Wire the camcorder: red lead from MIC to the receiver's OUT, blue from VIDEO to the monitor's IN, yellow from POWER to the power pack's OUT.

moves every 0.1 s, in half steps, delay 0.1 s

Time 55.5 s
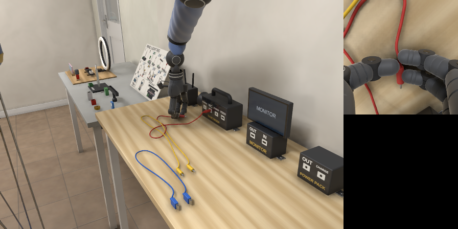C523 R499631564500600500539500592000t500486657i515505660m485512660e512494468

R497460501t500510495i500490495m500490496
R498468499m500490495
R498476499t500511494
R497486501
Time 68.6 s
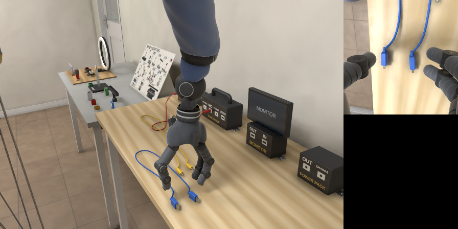C523 R498620427489599494589512544076t500450677i515549678m485549678e489457356

hold
R500498500
hold
hold
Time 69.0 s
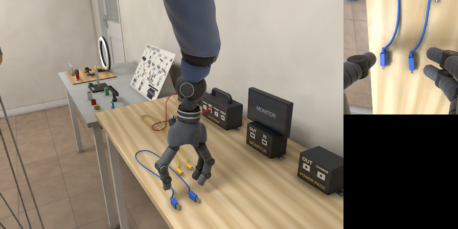C523 R498620427489599494589512544076t500450677i515549678m485549678e489457357

hold
R483500489506494502500e486500481
R468502476511490502500e475490469
R460502466515488503500
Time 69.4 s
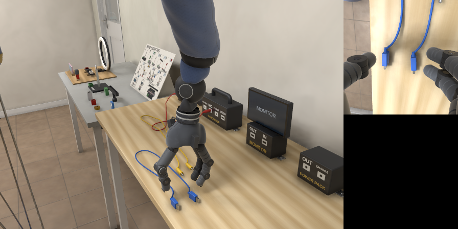C523 R496621425488599497587511548076t500450677i515549678m485549678e486456353

R458502462515486503500
R463502469514488504500
R469504477511490505500
R484512487
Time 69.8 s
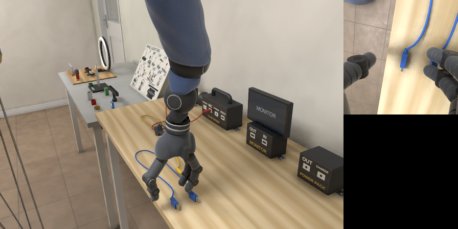C523 R488622418485599505582509556076t500450677i515549678m485549678e481452347

R495520497503498499500
R498522499
R497516501502500497500
R502504504499500494500
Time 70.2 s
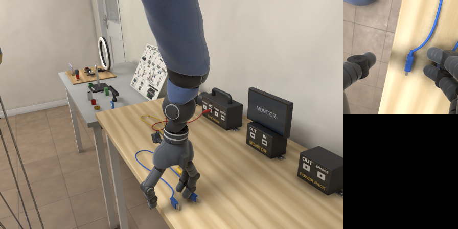C523 R488627418486599507582507557076t500450677i515549678m485549678e482453349

R504494505494500494500
R506490509493500496500
R508490513492500494500
R511492512492498494500
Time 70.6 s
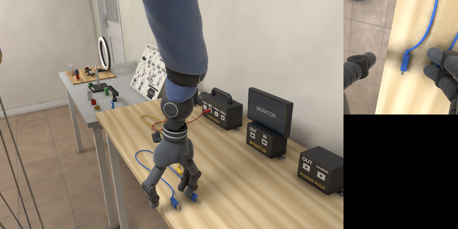C523 R489626419490599503582507557076t500450677i515549678m485549678e484454351

R511492512492498494500
R511496512492500494500
R511500512493500493500
R511502509
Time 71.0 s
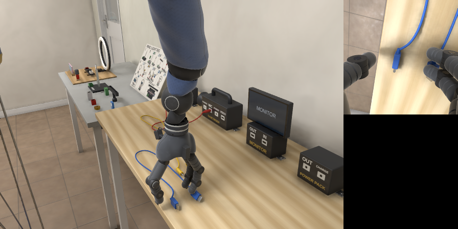C523 R492625422494600497582507557076t500450677i515549678m485549678e487456354

R511502509498500499500
R509502508
R507502507
R505496503
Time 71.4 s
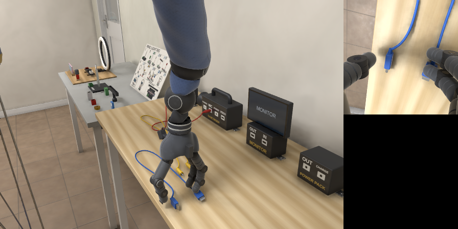C523 R495626424494600496582507557076t500450677i515549678m485548678e489457356

R502492501
R497490501
R496490499
R496490499
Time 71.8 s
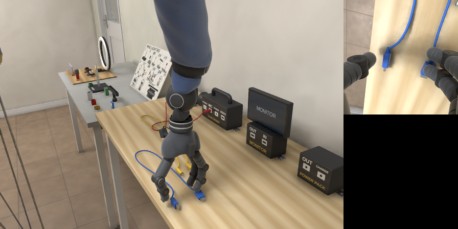C523 R495625424494600496582507557076t500450677i515549678m485548678e488457355

R497490498
R498490499
R500488500
R504484505e496506495
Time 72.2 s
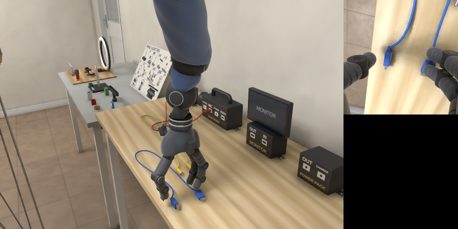C523 R495623424494600496582507557076t500450677i515549678m485548678e487456354

R511484509
R524498514502500497500
R533516515504500493500t500504496i500496497m500496496
R533522515504500493500t500509490i500488486m500488485
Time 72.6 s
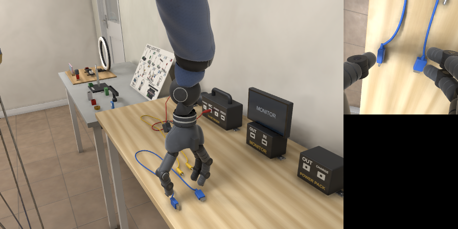C523 R500623426496600498582504557074t500451676i515548677m485547677e488457355

R528516512504500493500t500512485i500486483m500487483
R516510508t500512486i500489487m500489487
R505504503502500497500t500509491i500491494m500491494
R502500501i500497498m500497498
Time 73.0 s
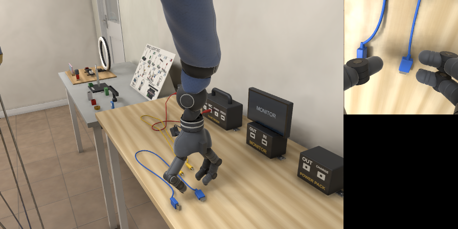C523 R505627428499600500582501557043t500467660i515532661m485532660e489458357

Rt500503499i500496499m500496500
Rt500500503i500499500m500499500
Rt500499504i500494498m500494498
Rt500496501i500499500m500499500
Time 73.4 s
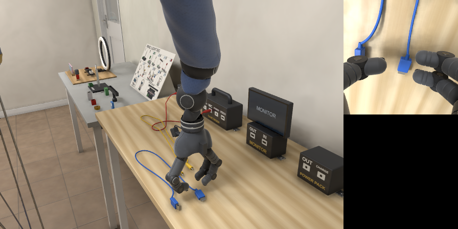C523 R505627428500600500582500557037t500468661i515528660m485528660e489458357

R498498499500502500500t500504497i500499500m500499500
R504506501498514499500t500507496i500499500m500499500
R508516503498526499500t500505499i500500501m500500501
R508526503501528498500t500502499i500498500m500498500
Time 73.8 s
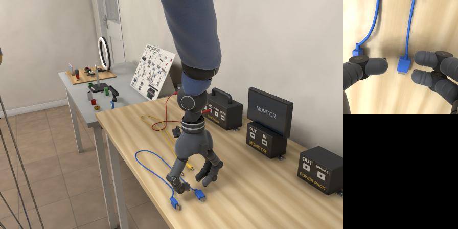C523 R506629429500600500587500549031t500473658i515526660m485526659e491460359

R504530501501520498500t500499500i500500501m500500501
R503526499500510500500t500499500
R498518499500504500500i500501500
R498508499
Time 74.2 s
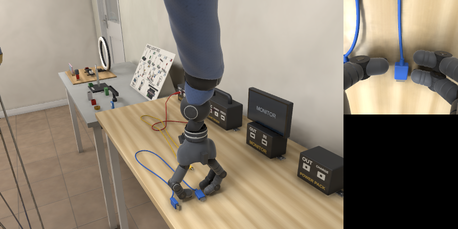C523 R508635429500600500592500540032t500472658i515526660m485526660e493462362

hold
Rm500501500
Rt500505500i500496500m500495500
hold
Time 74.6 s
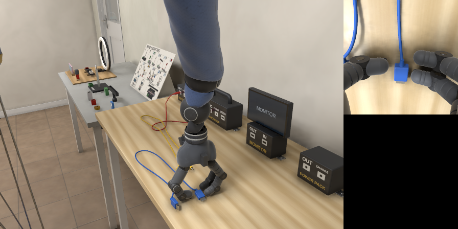C523 R508635429500600500592500540031t500473658i515526660m485525660e493462362

Rt500505500i500496500
Rt500503500i500496500m500495500
Ri500496501
Rt500502500i500496500m500496500
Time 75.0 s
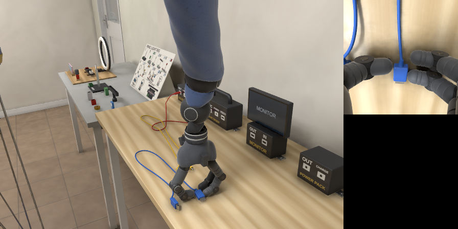C523 R508635429500600500592500540020t500478658i515520660m485519660e493462362

Rt500503500i500496500m500496500
Rt500504500i500495500m500495500
Rt500499500m500501500
Ri500496500
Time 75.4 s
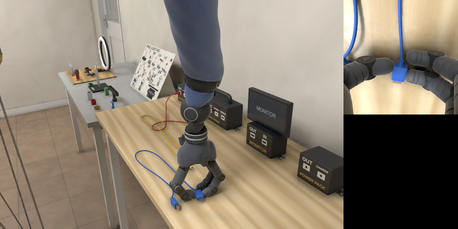C523 R508635429500600500592500540015t500479659i515515660m485517660e493462362

Ri500495500
hold
Ri500496500
Ri500496500
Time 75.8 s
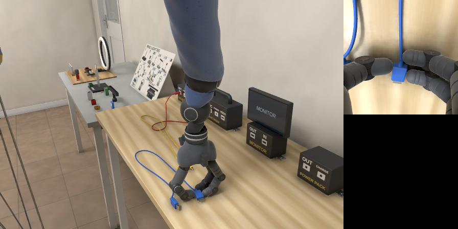C523 R508635429500600500592500540015t500478658i515511660m485518660e493462362

Rt500502500i500501500
Rt500505499i500499499m500498499
Rt500507497i500497498m500495498
Rt500508497i500495498m500494498
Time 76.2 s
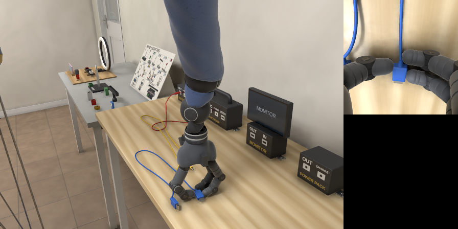C523 R508635429500600500592500540012t500480658i515511659m485518659e493462362

R497496501
R497490501
R497482501i500495498
R497472498
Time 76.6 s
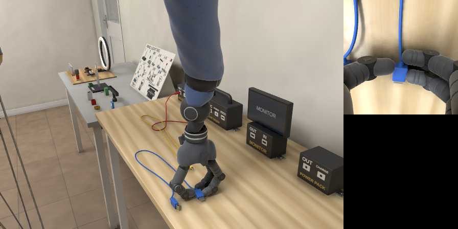C523 R508634429500600500592500540011t500481658i515511660m485518660e493461362

R497462498
R497458501
R497460501
R497468501e488498482
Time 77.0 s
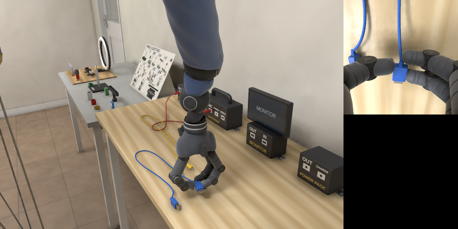C523 R508626429500600500592500540011t500481658i515511660m485518660e490458357

R497478501
R499488502
hold
hold
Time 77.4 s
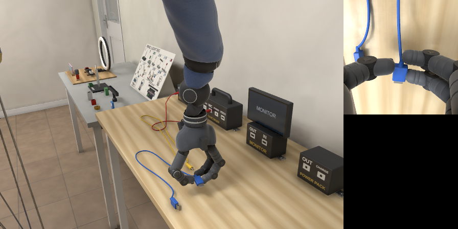C523 R508623429500600500592500540011t500481658i515511660m485518660e488458355

hold
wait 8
R508492524495488489500
R522484553491476477500
R533480577490466467500
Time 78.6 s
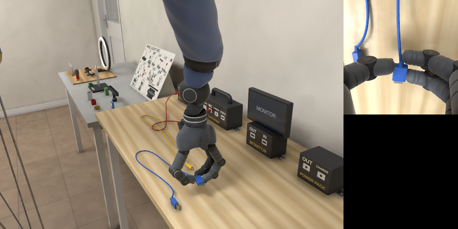C523 R509623432505600498589496545011t500481658i515511660m485518660e491460359

R537478589491460463500
R542476597493458457500
R542476600495458456500
R539478605498456460500
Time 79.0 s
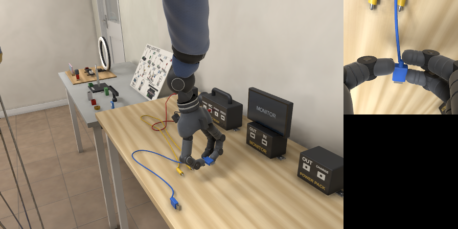C523 R519618451533594498569477569011t500481658i515511660m485518660e498465369

R532482607497452465500
R520486611493448471500
R509490614488446478500
R500494613486444486500
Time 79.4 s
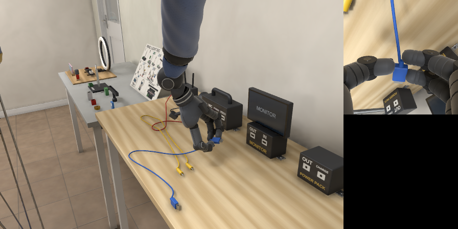C523 R526615475552585510534469589011t500481658i515511660m485518660e503471380

R494500607483444493500
R490504602482444502500e522518558
R489508596481446511500
R490510594477446516500
